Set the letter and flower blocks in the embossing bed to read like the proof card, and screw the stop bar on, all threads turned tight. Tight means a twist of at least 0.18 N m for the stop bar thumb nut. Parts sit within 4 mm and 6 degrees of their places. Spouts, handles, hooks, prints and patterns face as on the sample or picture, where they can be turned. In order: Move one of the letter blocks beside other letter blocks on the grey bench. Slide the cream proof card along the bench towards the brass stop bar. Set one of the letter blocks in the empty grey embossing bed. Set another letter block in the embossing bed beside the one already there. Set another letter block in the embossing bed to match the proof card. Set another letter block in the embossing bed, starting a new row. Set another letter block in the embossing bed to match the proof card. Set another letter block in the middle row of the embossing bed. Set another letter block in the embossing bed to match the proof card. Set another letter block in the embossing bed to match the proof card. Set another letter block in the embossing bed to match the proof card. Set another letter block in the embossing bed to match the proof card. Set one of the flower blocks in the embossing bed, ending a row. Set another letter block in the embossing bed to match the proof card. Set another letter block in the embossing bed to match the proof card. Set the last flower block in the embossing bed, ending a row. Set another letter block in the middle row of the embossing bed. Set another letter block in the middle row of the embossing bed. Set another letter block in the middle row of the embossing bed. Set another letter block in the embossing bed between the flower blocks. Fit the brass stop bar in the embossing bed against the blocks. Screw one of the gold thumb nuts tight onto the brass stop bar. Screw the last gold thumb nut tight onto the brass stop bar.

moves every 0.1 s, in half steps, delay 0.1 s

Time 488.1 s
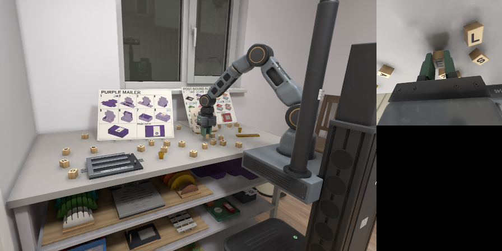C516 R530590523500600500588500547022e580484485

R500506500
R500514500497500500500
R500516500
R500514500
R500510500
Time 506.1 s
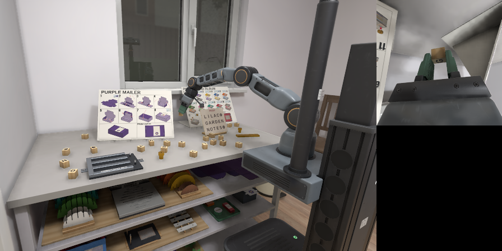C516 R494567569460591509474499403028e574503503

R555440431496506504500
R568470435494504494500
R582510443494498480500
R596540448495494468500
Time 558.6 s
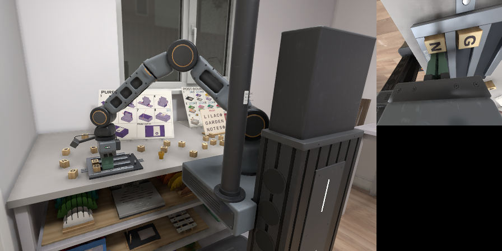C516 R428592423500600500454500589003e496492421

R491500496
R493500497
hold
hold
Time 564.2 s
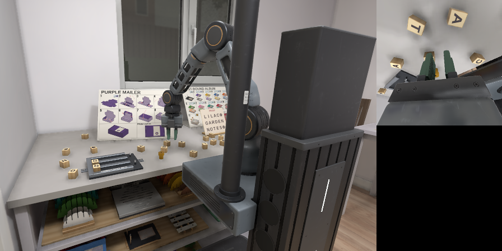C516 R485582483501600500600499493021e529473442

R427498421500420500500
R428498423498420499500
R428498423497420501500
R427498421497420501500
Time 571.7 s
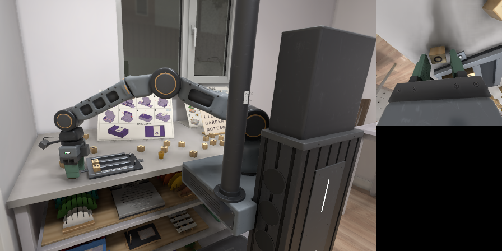C516 R404594413500600500485500599039e483513417

hold
hold
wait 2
R500480500
R502460501
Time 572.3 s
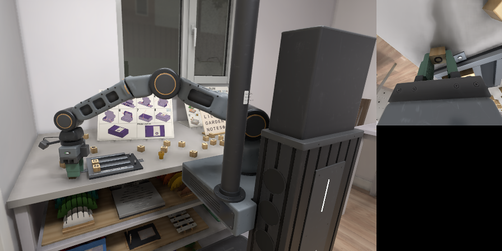C516 R404594413500600500485500599028e483513417

R505438503500498500500
R512432503500496500500
R530446512500488500500
R550470520500480500500
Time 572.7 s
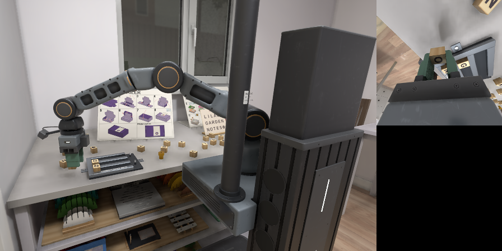C516 R405583414500600500484500599028e485507417

R571490528500472500500
R581498530500468500500
R579506529500468500500
R562512523501474498500
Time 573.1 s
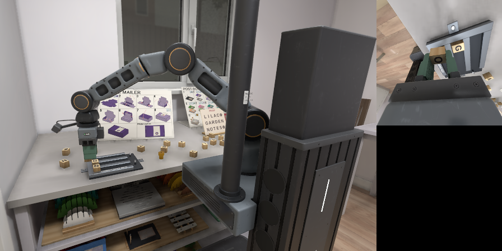C516 R416579418499600500469500595028e495493420

R540516515501484498500
R520516510501492498500
R507514503
R502510501
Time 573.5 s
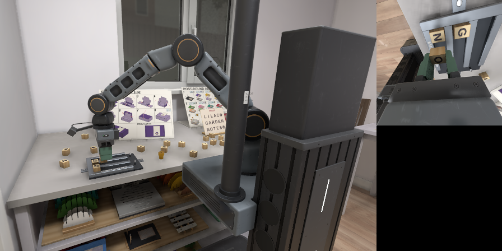C516 R428582422500600500453500588028e500488421

hold
hold
hold
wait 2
R497508501
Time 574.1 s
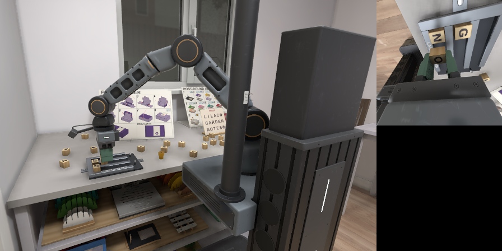C516 R428583423500600500453500588028e499488421

R497516501
R496524503
R497524501
R499524502
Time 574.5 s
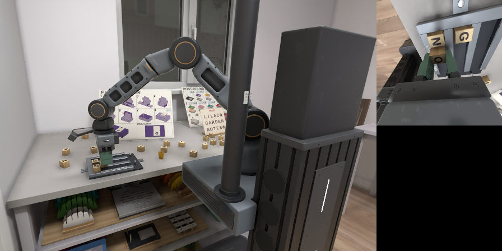C516 R427587423500600500453500588028e498490421

R500522500
R500516500
R500510500
R498504499
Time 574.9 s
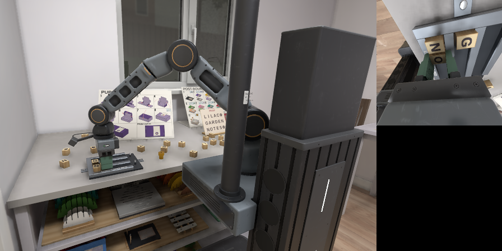C516 R427591423500600500453500588028e496492421

R496502498
R497502496
R496500498
R496500498
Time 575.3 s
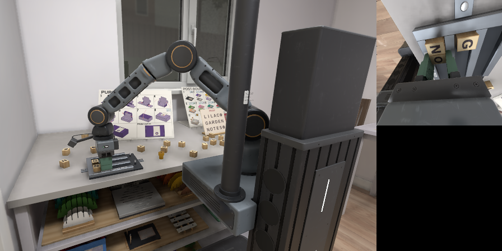C516 R427592423500600500453500588028e495492421

hold
hold
R500500500500500500500
hold
hold
hold
R500500500500500500510
R500500500500500500507
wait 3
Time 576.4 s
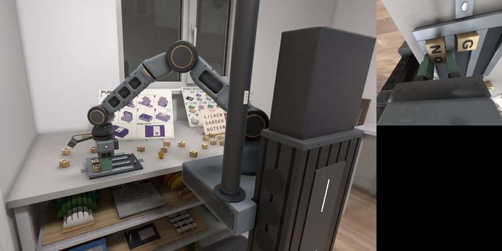C516 R427592423501600500453500588030e495492421

hold
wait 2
R498488499
R496474498
R500462500
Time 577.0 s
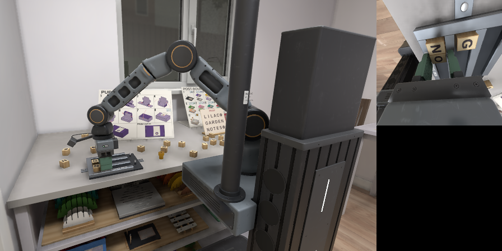C516 R427590422501600500453500588035e495492421

R508458506
R523468518500502500500
R541482531500504500500
R563494544500506500500
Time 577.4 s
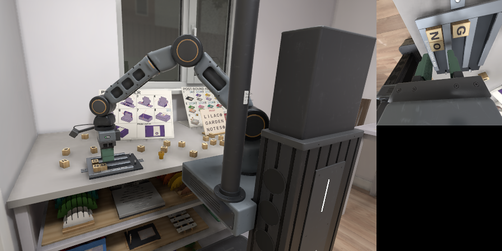C516 R430583425501600500454500589035e500488422

R579498558500508500500
R594498568500508500500
R602500574500508500500
R608500576500508500500
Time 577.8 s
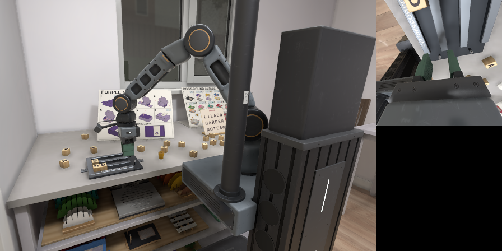C516 R447583437500600500458500591035e510480426

R607500578500510500500
R603500576500510500500
R605500577501510498500
R607500578501508498500
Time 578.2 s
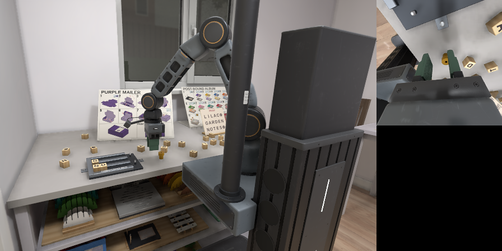C516 R469583453499600499465500594035e523473431

R607500578503508499500
R607500578502510501500
R607498578500510500500
R605498577501508498500
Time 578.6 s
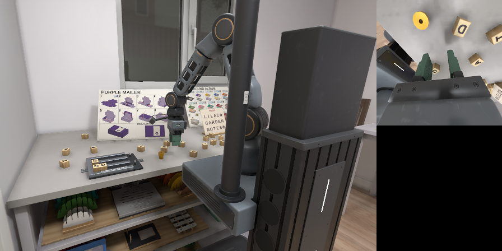C516 R492583469499600500471500596035e535469434

R605500577501508498512
R599502572501508498500
R589504568501508498500
R571510554501506498500
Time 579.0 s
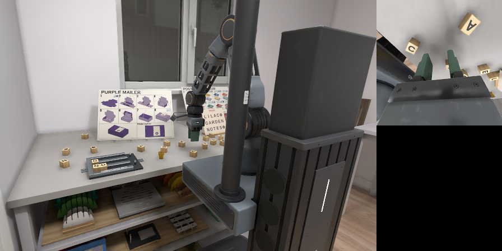C516 R513583484499600499477500597036e542468438

R553514541501504498500
R532518526
R515518514503502499500
R504514506
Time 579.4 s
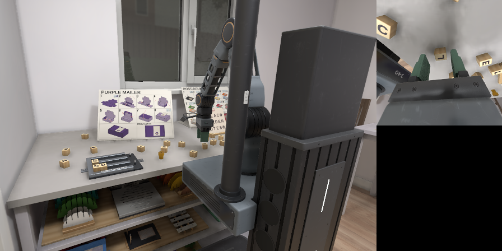C516 R523586491500600499479500598047e544469443

R501508503
R499504502500500500500
hold
hold
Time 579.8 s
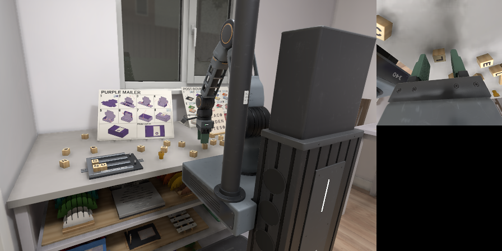C516 R523588491500600500480500598047e544470445

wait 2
R501506498
R504512497500502500500
R504520497
R503522499
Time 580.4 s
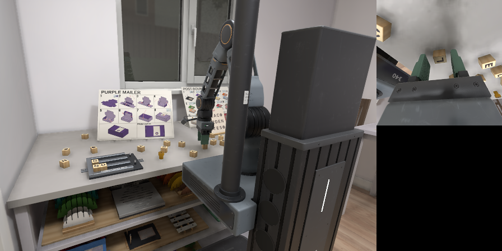C516 R523589491500600500481500598047e543470446

R500520500
R500516500500500500476
R500512500
hold
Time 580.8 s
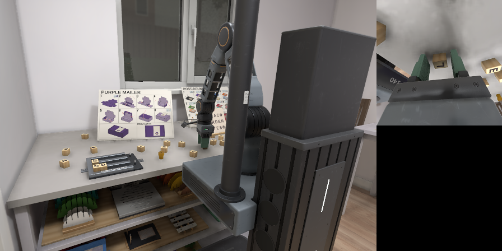C516 R523593491500600500481500598047e542472449

R500502500
hold
hold
hold
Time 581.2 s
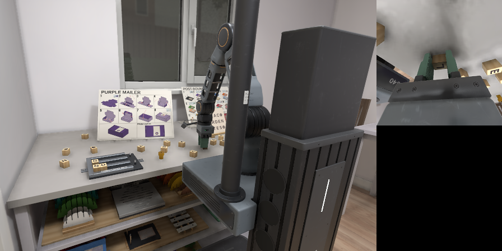C516 R523594491500600500481500598028e542472450

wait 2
R500484500
R500466500
R500446500
R496436498498504499500
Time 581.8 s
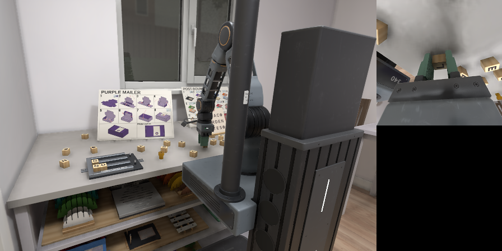C516 R523591491500600500481500598028e543471447

R486446493498512499500
R471466486500520500500
R452486479500534500500
R436494471500546500500
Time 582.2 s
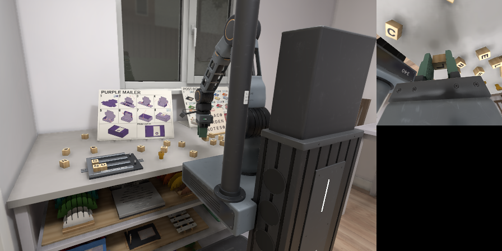C516 R521580490500600500487500599028e546468438

R423500465498556499500
R413500460497564501500
R406500459499568502500
R406500459500568500500
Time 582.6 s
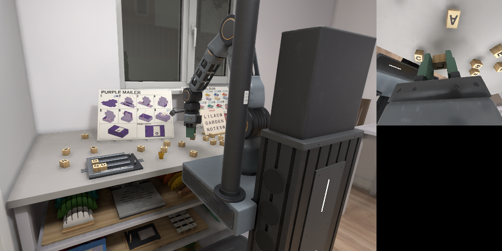C516 R505579483501600500528500596028e541468437

R407500457500568500500
R405500457499570502500
R407500457499570502500
R406500459499570502500
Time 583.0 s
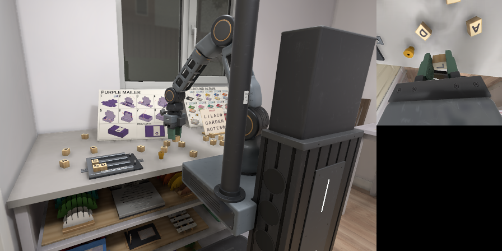C516 R488579475501600500565499576028e533470437

R406500459499568502500
R406500459499568502500
R406500459500568500500
R406500459498568499500
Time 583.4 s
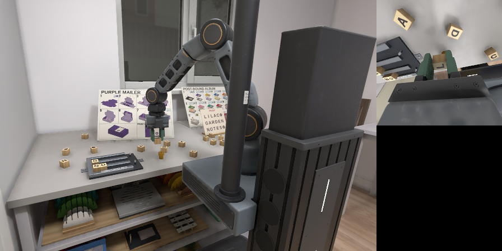C516 R466579466500600500595500530028e523474436

R406500459499568502500
R406500459499568502500
R407500457500568500500
R409500458500568500500
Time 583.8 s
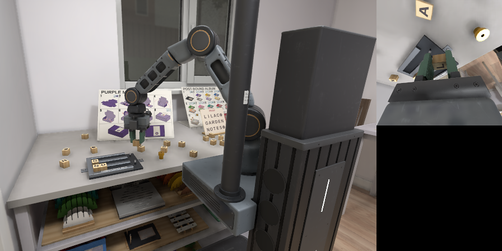C516 R446579457500600500598500481028e512480435

R408500460500568500500
R408500460499568502500
R413502460499564502500
R423504465500558500500
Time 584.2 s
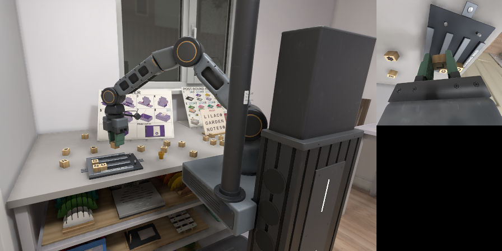C516 R427579448500600500577500437028e500489432

R438508472500548500500
R452514479500536500500
R472516489501522503500
R487518494500510500500
